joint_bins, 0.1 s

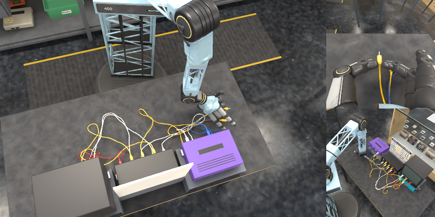R joints -36 71 2 108 -52 -50 79, 498 542 50, 1 78 -62, 99 10 14, 6, tips 0 -18 158, 30 102 174, 0 11 159, -30 102 173. Torso joints 765. Base. Camera 1095 138 1374, -41 5 -91, 0 100 6

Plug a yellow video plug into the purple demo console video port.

128 128 128 128 128 128 128 0 128 128 128 128 126 129 128 128 128 128 128 128 128 128 128 128
